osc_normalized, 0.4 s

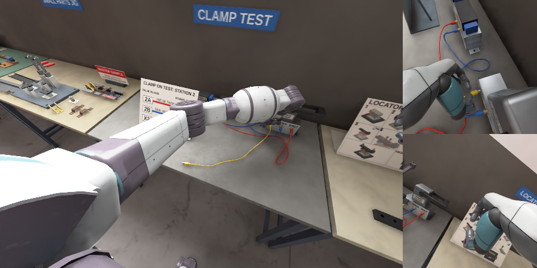R 667 -457 310, 30 1 -96, 96 0 30, 11, tips 24 36 133, 26 81 135, 9 54 93. L 820 -119 69, 31 -45 -84, 4 -88 48, 3, tips 24 -41 133, 28 -72 136, 8 -56 78. Base. Head 22 49. Camera 112 29 678, 61 25 -75, 37 -93 0

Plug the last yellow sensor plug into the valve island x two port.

[0.000, 0.000, 0.000, 0.000, 0.000, 0.000, 0.81, 0.000, 0.000, 0.000, 0.000, 0.000, 0.000, 0.000, 0.000, 0.000, -0.060, 0.018, 0.084, 0.000, 0.000, 0.000, 0.78, 0.000, 0.026, -0.001, -0.013, -0.047, -0.003, 0.000, 0.007, 0.068, 0.000, 0.000, 0.000, 0.000, 0.000]
